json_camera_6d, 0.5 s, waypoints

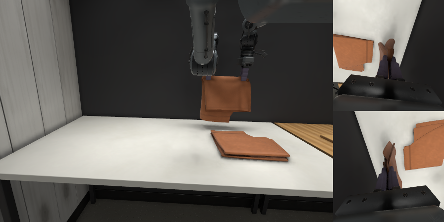R 449 -190 976, -1 94 34, -7 34 -94, 8. L 246 -197 987, -1 94 34, 6 -34 94, 10. Base. Camera 380, 2 -97 -26
{"right": {"position": [0.449, -0.190, 0.976], "rotation": [0.998, 0.033, -0.060, -0.068, 0.337, -0.939], "gripper": 0.008}, "left": {"position": [0.246, -0.197, 0.987], "rotation": [-0.998, -0.032, 0.054, 0.061, -0.337, 0.939], "gripper": 0.010}, "base": [0.000, 0.000, 0.000]}

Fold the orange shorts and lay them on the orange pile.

{"right": {"position": [0.447, -0.189, 0.976], "rotation": [0.997, 0.040, -0.061, -0.071, 0.334, -0.940], "gripper": 0.002}, "left": {"position": [0.245, -0.197, 0.986], "rotation": [-0.998, -0.033, 0.054, 0.062, -0.337, 0.940], "gripper": 0.006}, "base": [0.011, -0.058, 0.007]}
